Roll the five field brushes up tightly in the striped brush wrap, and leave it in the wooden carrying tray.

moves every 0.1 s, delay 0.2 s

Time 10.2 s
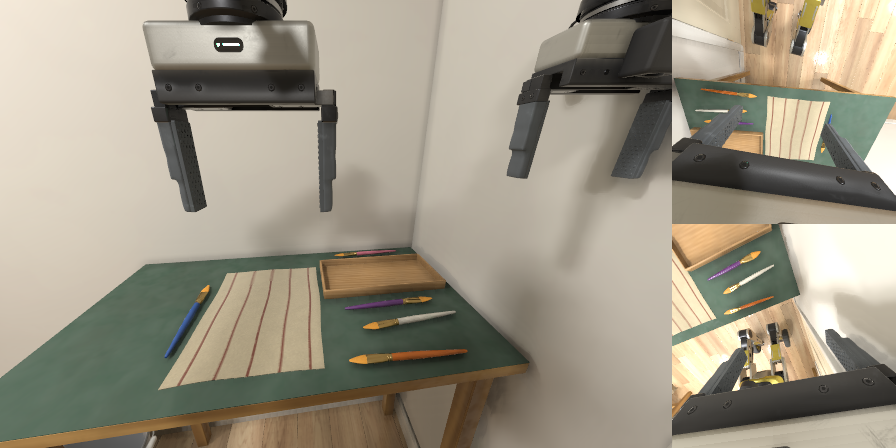C521 R564511313500600500600500500110e532475251 L482517300500600500400500500110e422479263 E500520

hold
R500498500 L500498500
R500494500e500494500 L500494500e500494500
R500487500e500486500 L500487500e500486500
R500481500e500480500 L500482500e500481500
R500477500e501479500 L500477500e501479500
R500474500e501479501 L500474500e502479500
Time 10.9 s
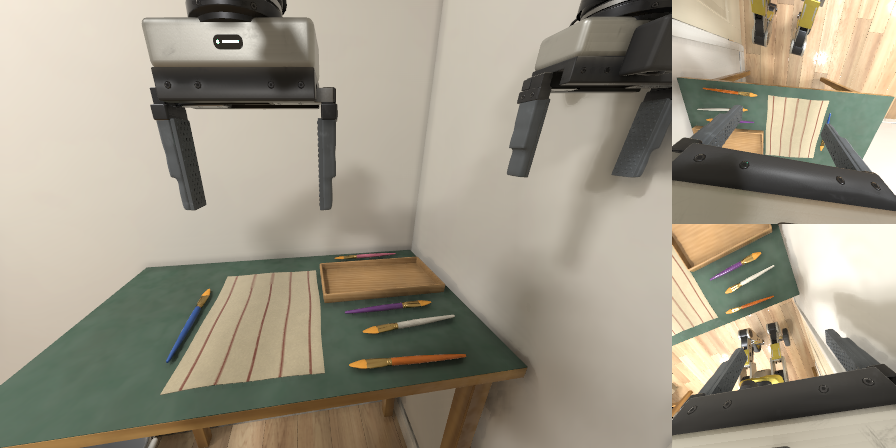C521 R564511313500600500600500500110e532475251 L482516300500600500400500500110e422479263 E500520

R500477500e500480501 L500476500e501479500
R500480500e500480500 L500480500e500480500
R500480500e500480500 L500481500e500480500
R500479500e500480500 L500480500e500480500
R500480500e500480500 L500479500e500480500
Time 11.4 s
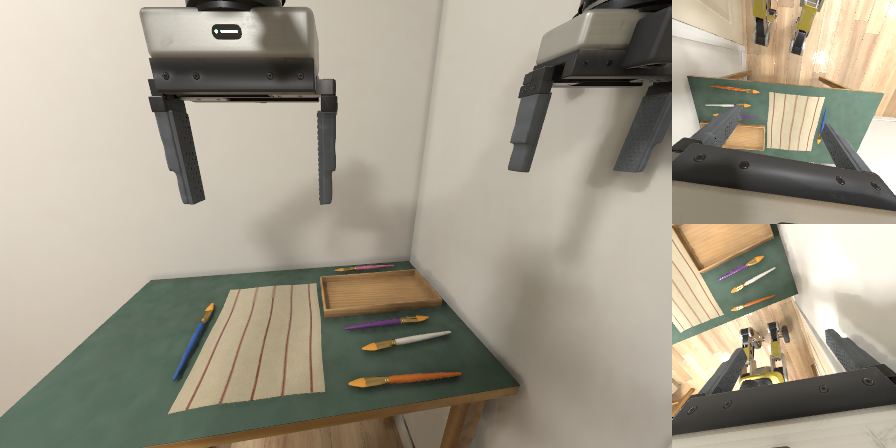C521 R564509313500600500600500500110e532475252 L482515300500600500400500500110e423479262 E500520

R500482500e500480500 L500481500e500480500
R500482500e500480500 L500481500e500480500
R500479500e500480500 L500480500e500480500
R500480500e500480500 L500480500e500480500
R500480500e500480500 L500480500e500480500
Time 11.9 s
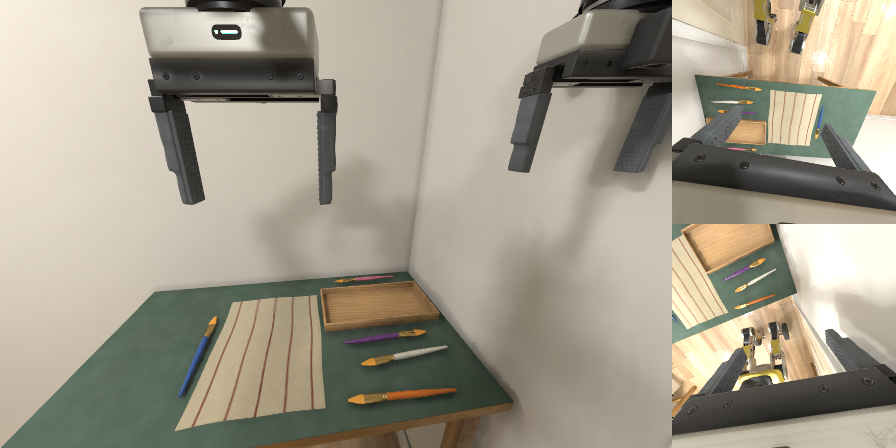C521 R564509313500600500600500500110e532476252 L481515300500600500400500500110e423480262 E500520

R500481500e500480500 L500481500e500480500
R500481500e499480500 L500481500e500480500
R500484500e498480499 L500484500e498481501
R500490500e498484499 L500490500e498485501
hold
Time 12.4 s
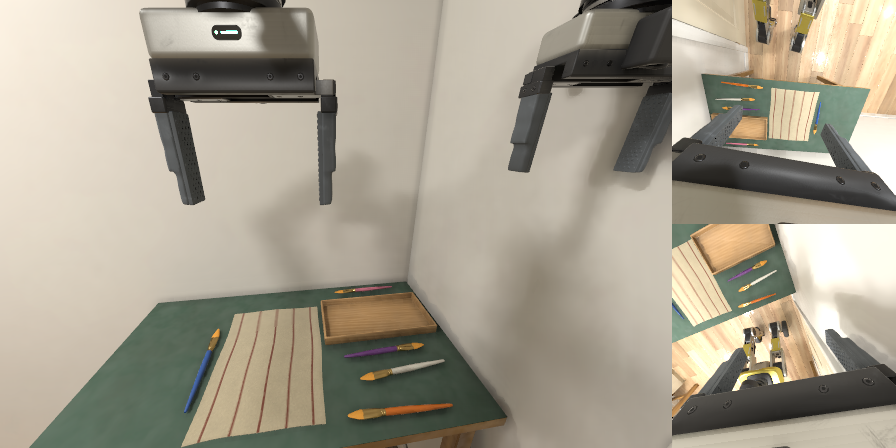C521 R564510313500600500600500500110e532476251 L482516300500600500400500500110e423480263 E500520

hold
hold
hold
hold
B500500502
B500500508
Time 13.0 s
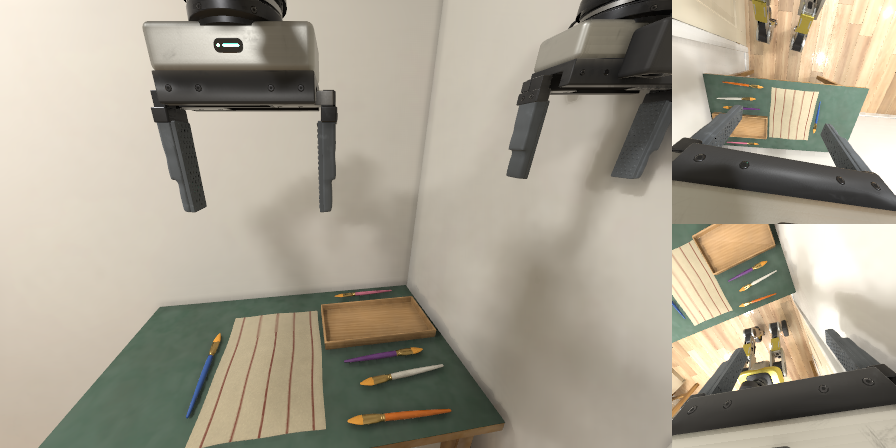C521 R564511313500600500600500500110e532475251 L482517300500600500400500500110e422479263 E500520

B501500515
B501500523
B501500531
R499500500 B501500539
B502500545
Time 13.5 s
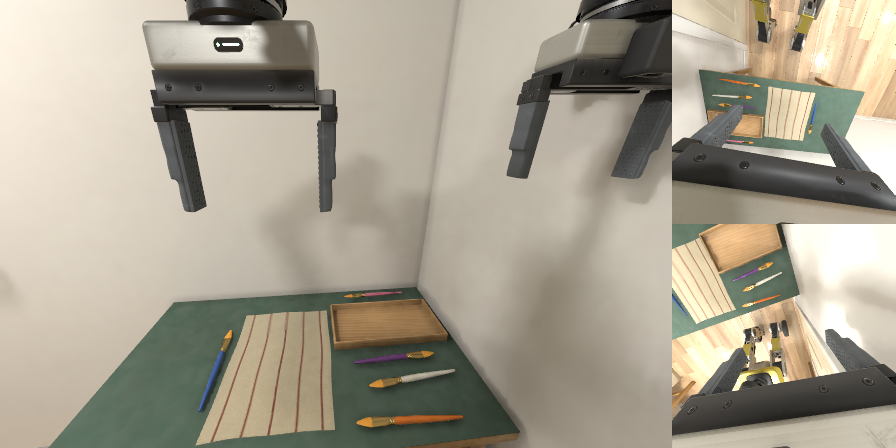C521 R564511313500600500600500500110e532475251 L482517300500600500400500500110e423479264 E500520

L499500500 B502500551
B503500557
B503500563
R499499501 B503500568
B503500572
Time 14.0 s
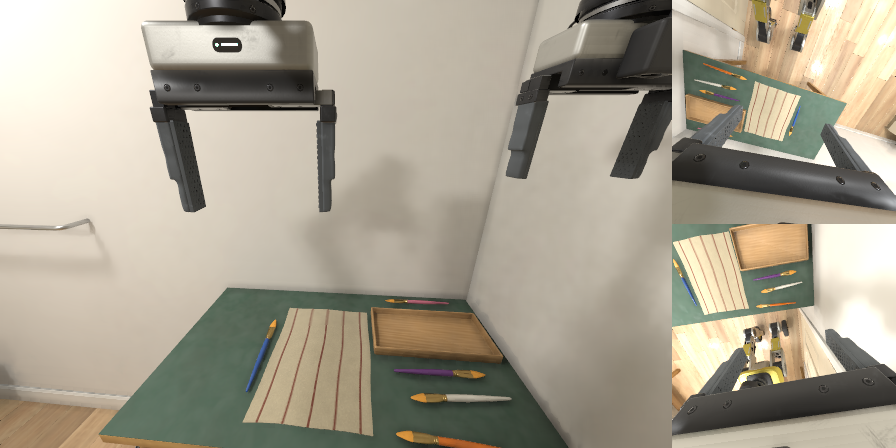C521 R564511313500600500600500500110e531475251 L481517300500600500400500500110e422479263 E500520

B503501575
B503501578
B503500580
B503500581
B503500582
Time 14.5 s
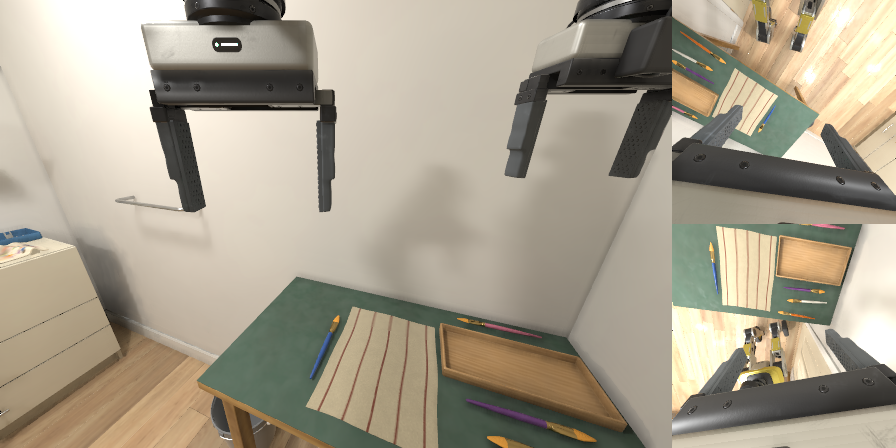C521 R564511313500600500600500500110e533475250 L481517300500600500400500500110e424479265 E500520

B503500582
B503500582
B504500580
B504500578
B503501574
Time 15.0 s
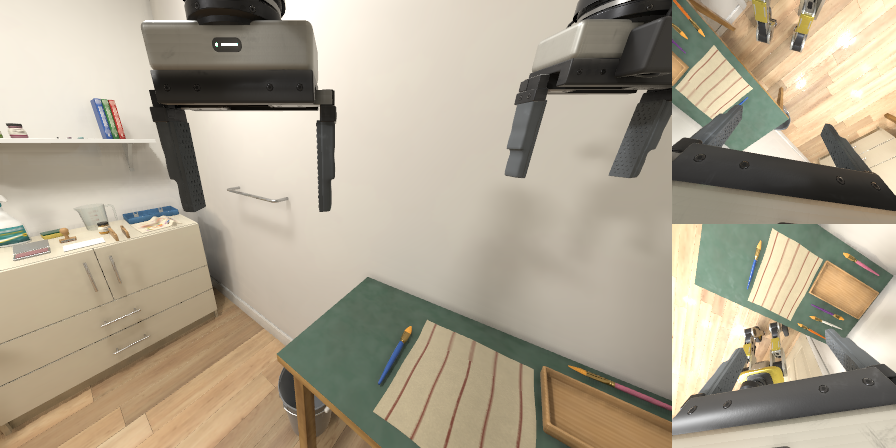C521 R564511313500600500600500500110e533475250 L481517300500600500400500500110e423479265 E500520

B502501571
B502500566
B503500561
B503500556
B502500550
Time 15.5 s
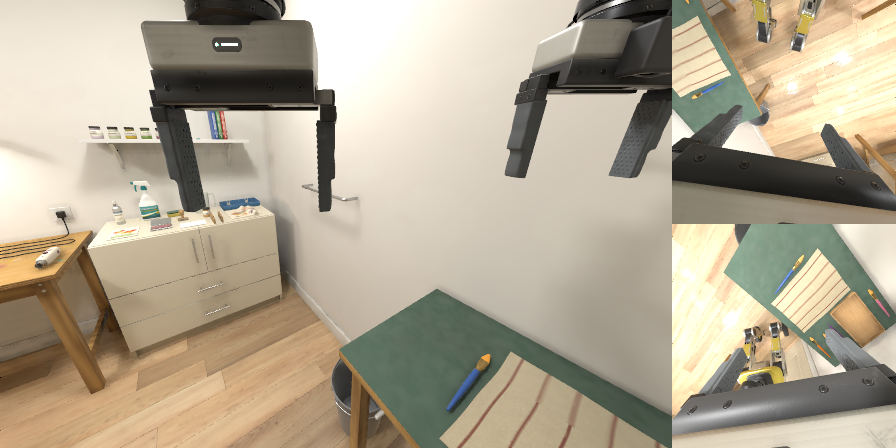C521 R564511313500600500600500500110e532475251 L481516300500600500400500500110e423479264 E500520

R500500499 B501500544
B501500537
B501500529
R501500500 B501500521
B501500514
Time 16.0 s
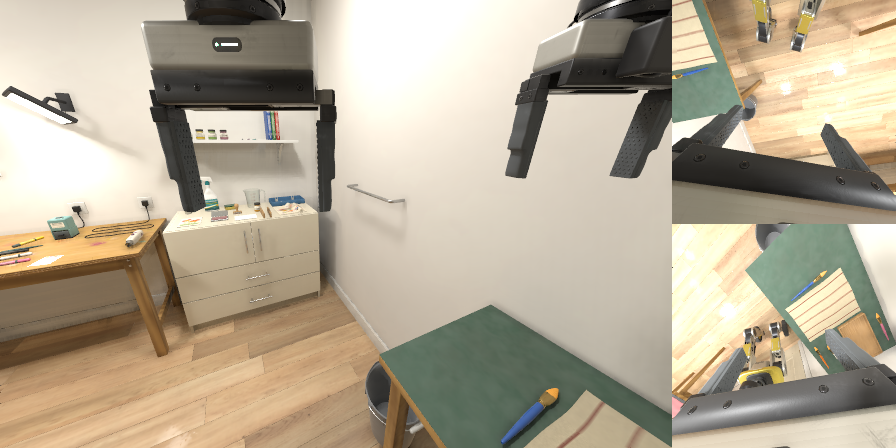C521 R564511313500600500600500500110e532475251 L481517300500600500400500500110e423479263 E500520

L501500500 B501500507
R501500500 B506500501
L501500500 B518500499
B533500500
B546500501
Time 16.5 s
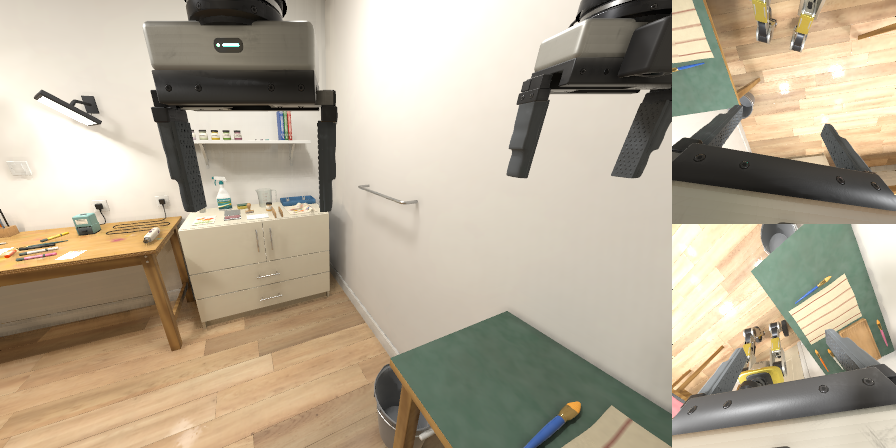C520 R564511313500600500600500500110e532475252 L482516300500600501400500500110e422479264 E500520

B555500500
B558500500
B557500500
B553500501
B544500500
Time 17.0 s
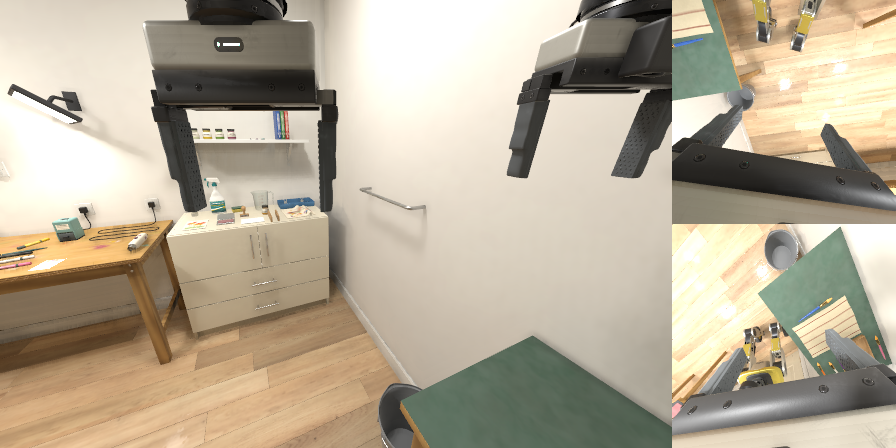C521 R564511313500600500600500500110e532475251 L482517300500600500400500500110e422479262 E500520

B531500500
B516500500
B504500498
B499500493
B499500485
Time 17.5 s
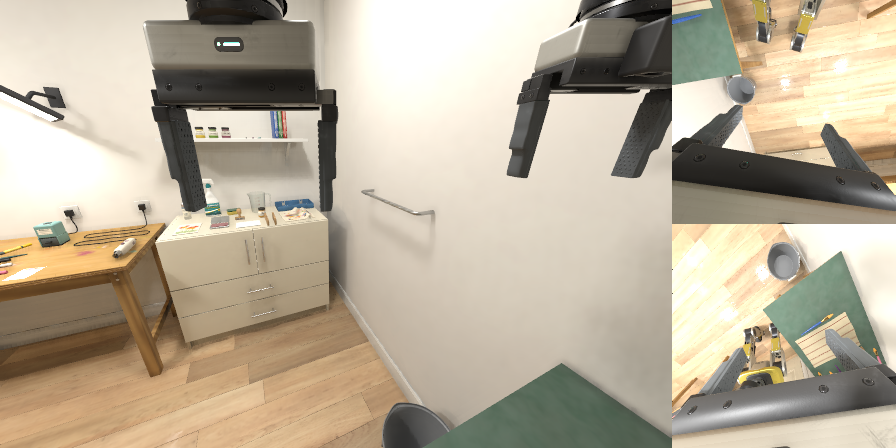C521 R564511313500600500600500500110e532475252 L482517300500600500400500500110e422479263 E500520

B501500476
B502500468
R501500500 B503500460
R501500499 B503500453
L501500500 B503500447
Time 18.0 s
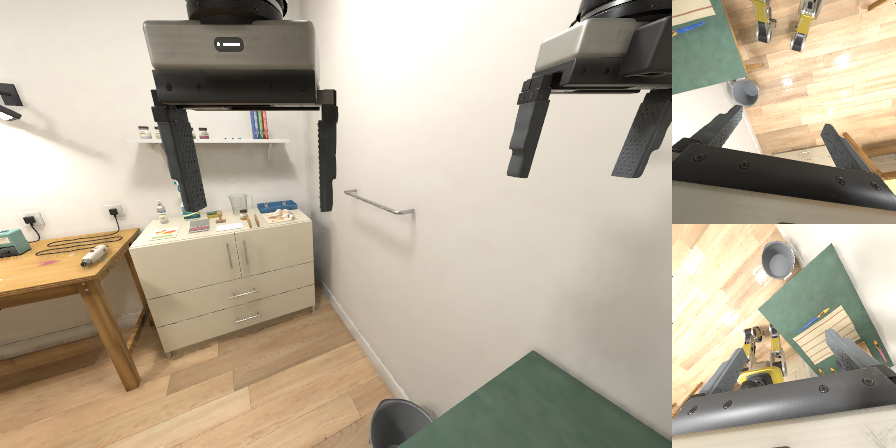C521 R564511313500600500600500500110e532475251 L482517300500600500400500500110e422479263 E500520

B503500441
B503500435
B503500430
B503500427
R501500499 B503499423
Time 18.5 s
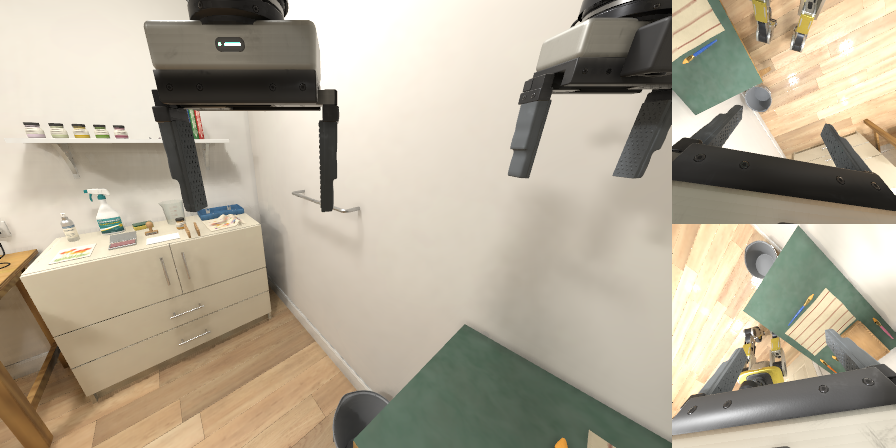C521 R564511313500600500600500500110e531475252 L482517300500600500400500500110e421479260 E500520

B503499420
L501500500 B503500419
B504500419
B504500418
B503500419
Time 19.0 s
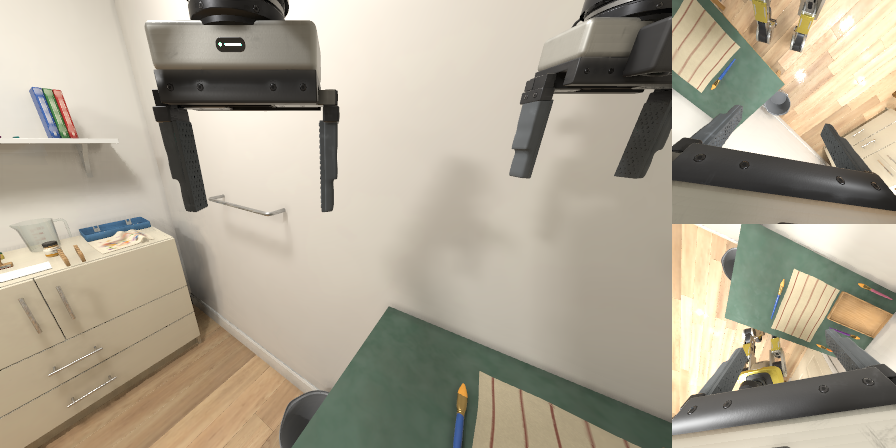C521 R565511313500600500600500500110e532475251 L482517300500600500400500500110e423479263 E500520

B503500420
B503500423
B503500427
B503499431
B503499435
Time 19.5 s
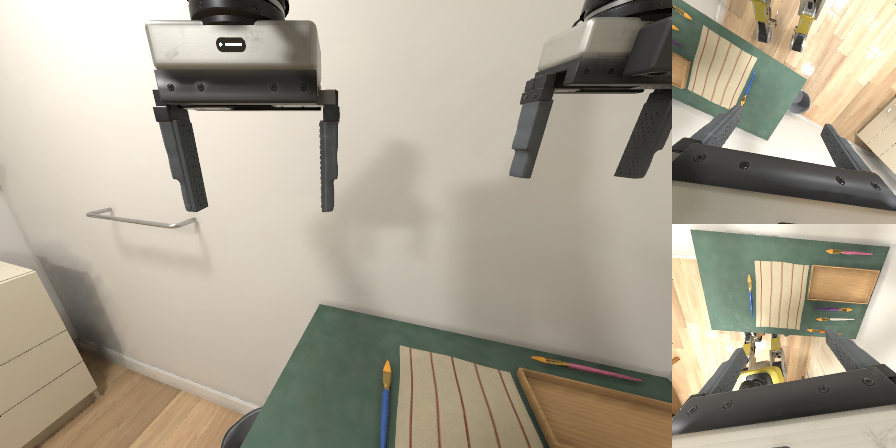C521 R565511313500600500600500500110e532475251 L482517300500600500400500500110e423479263 E500520

R500500500 B503500441
B503500447
B502500454
R499500501 B501500461
B501500468
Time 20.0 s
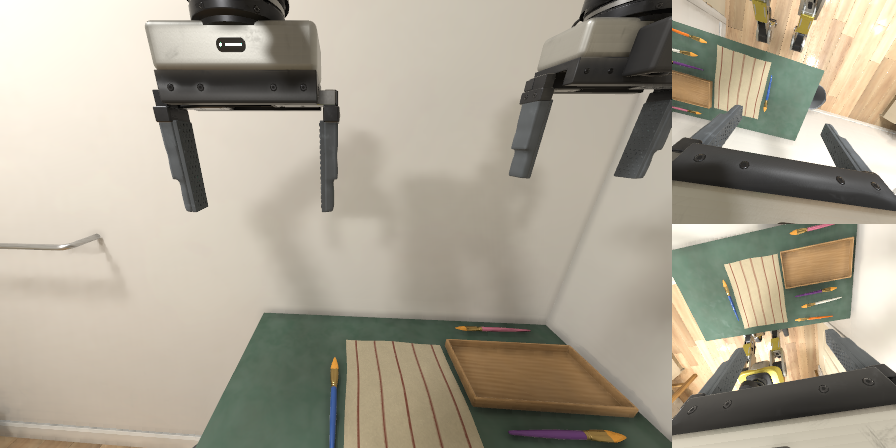C521 R565511313500600500600500500110e531475251 L482517300500600500400500500110e422479261 E500520

L499500500 B501500476
B501500484
L499500500 B501500492
R499500500
hold
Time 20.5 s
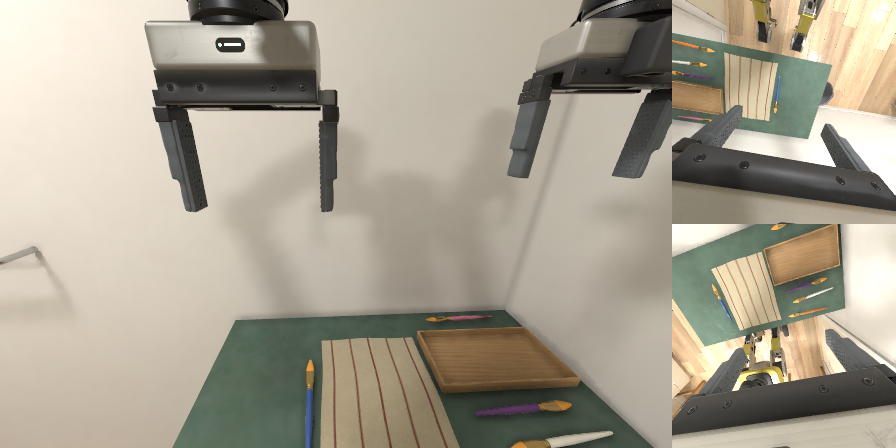C521 R564511313500600500600500500110e532475251 L482517300500600500400500500110e422479263 E500520

hold
hold
hold
E497507
E491520
E487529
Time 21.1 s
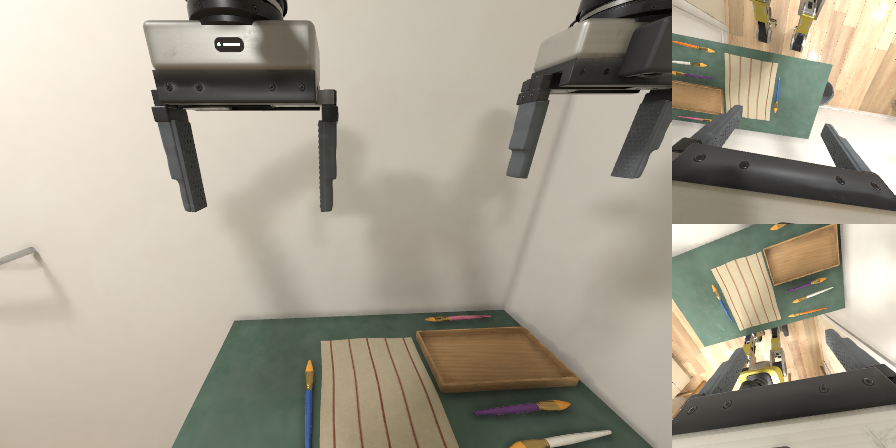C521 R564511313500600500600500501110e531474252 L481516300500600500400500499110e422479262 E500521

E489525
hold
hold
hold
hold
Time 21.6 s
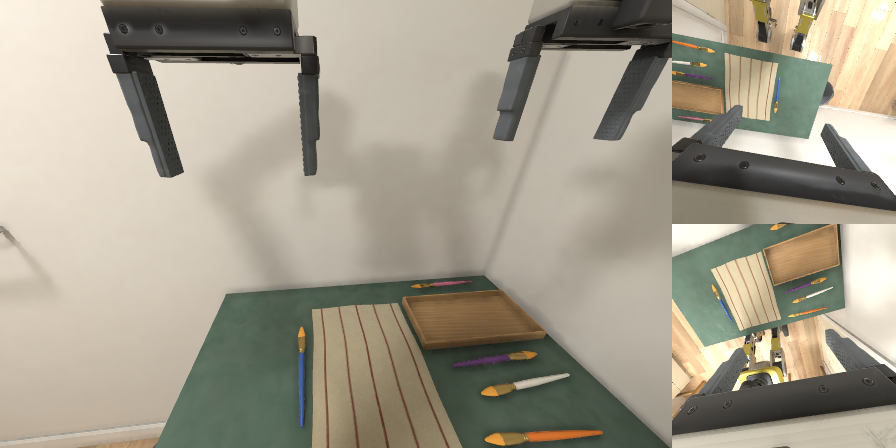C527 R560508316500600500600500505110e530472253 L478514299500600500400500495110e421476259 E497527

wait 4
R502501500
R504502501
R507503501499500500500e500502506
R509504501498501500500e499503509
R510505502e500503509
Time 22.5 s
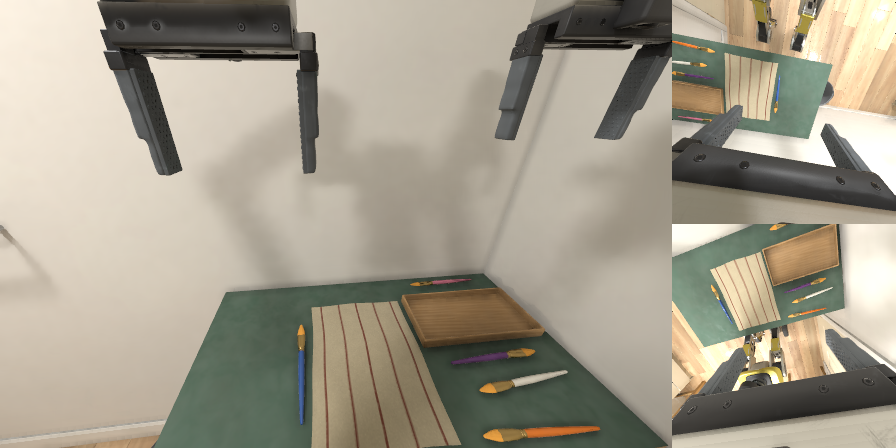C527 R562509316500600500600500505110e530472254 L478514299500600500400500495110e421476259 E497527

R513506502498500500500e501504510
R516507501498500499500e501505512
R517507501498501499500e501505513
R519508500498501499500e501506515
R521509500497501498500e501507517
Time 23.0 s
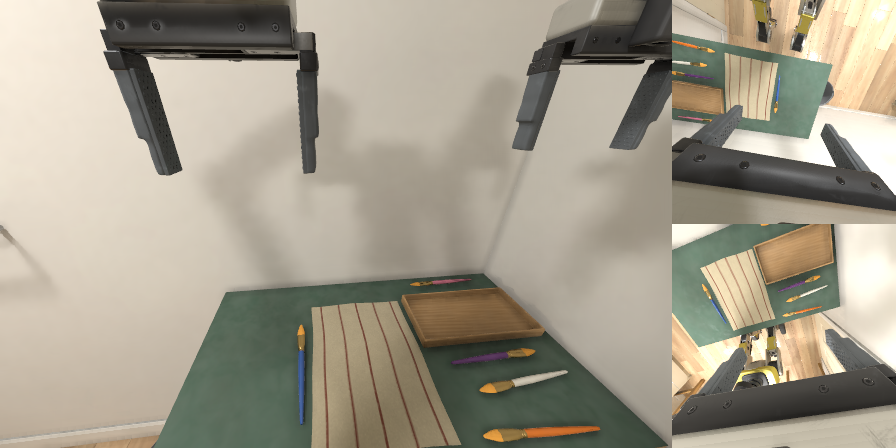C527 R569512317501600496600500504110e531474260 L478514299500600500400500495110e421476259 E497527

R522509499497501498500e501509518
R523508498497501498500e501510519
R525508497497500497500e501511520
R525508497496500496500e501513521
R526508495496500496500e501515521
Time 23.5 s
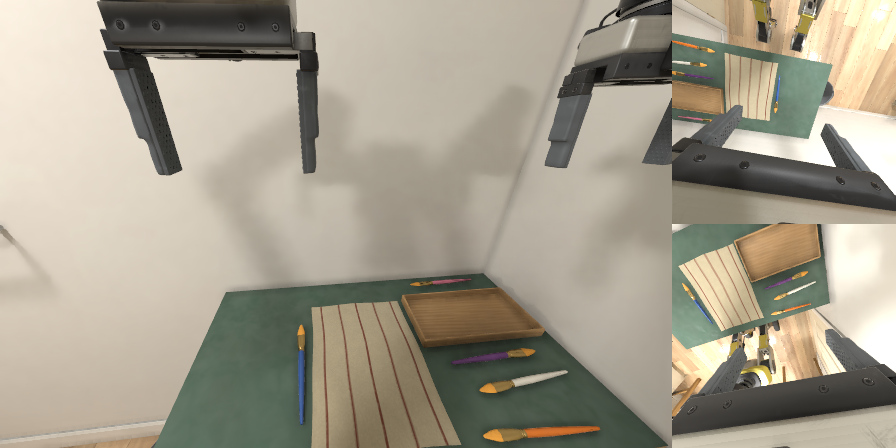C527 R582517316504599490600496503110e532480270 L478514299500600500400500495110e421476259 E497527

R526507494496499495500e501516521
R526505493495499494500e501518522
R524503492495499493500e501520522
R523501492495498492500e500522522
R522499492494497492500e500524522
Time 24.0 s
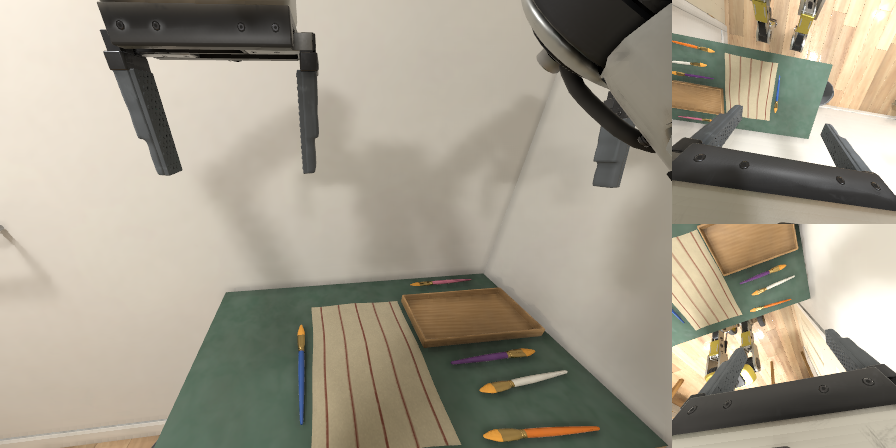C527 R597520312516597481599485505110e533488282 L478514299500600500400500495110e421476259 E497527

R520497492493496491500e501526522
R517495492492495490500e500528520
R514493493491494489500e500530519
R511491495490494489500e500531518
R507489497489493488500e500533517
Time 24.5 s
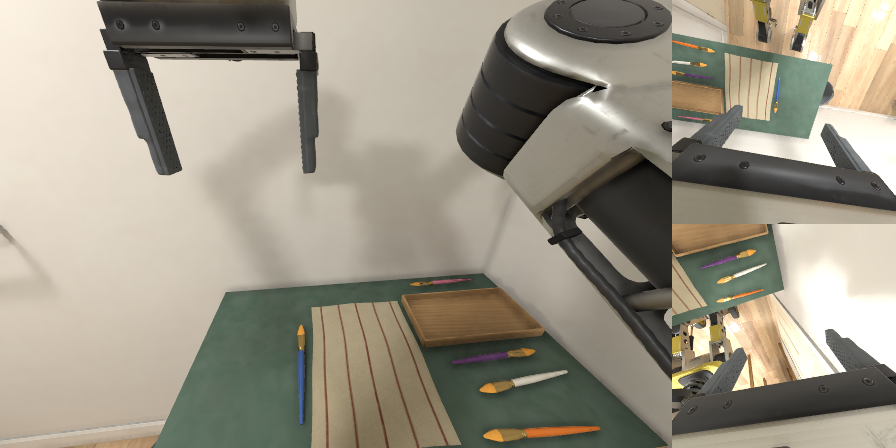C527 R606517308535589470594469517110e533503293 L478514299500600500400500495110e421476259 E497527

R504487498488492488500e500535515
R501486497486493487500e502536514
R500483492485497486500e505536513
R499479484485504484500e509536511
R497473471485513481500e517533511
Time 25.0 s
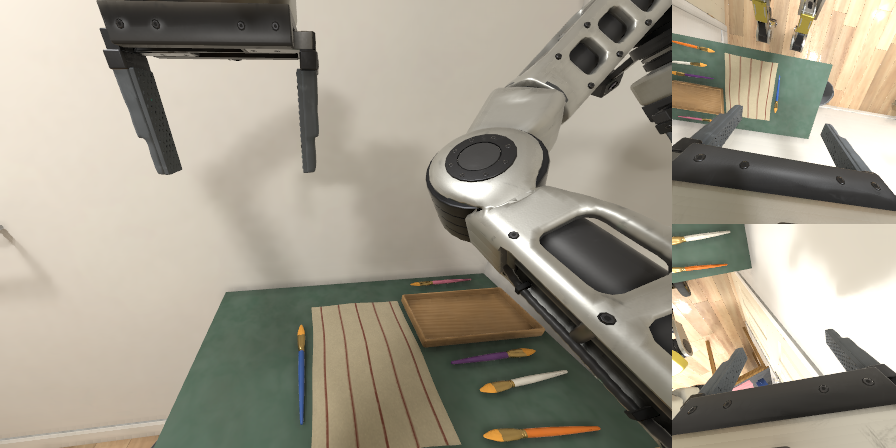C527 R608510306556570457582456535110e534522302 L478514299500600500400500495110e421476259 E497527

R492465458486522478500e525531510
R482458446487531476500e531526508
R466454439488537474500e536522506
R447455440489541475500e540517504
R430461449490542480500e543510501
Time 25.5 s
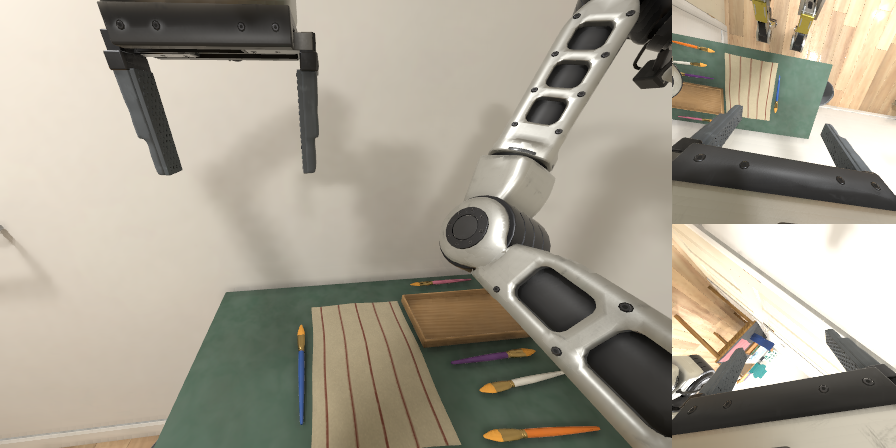C527 R599490282548531418570430515110e547537306 L478513299500600500400500495110e421476259 E497527

R418471462493542486500e543506498
R411485477496540492500e540504496
R409499491501538497500e538501494
R412514505506536500500e535498493
R419527518511534501500e535498491
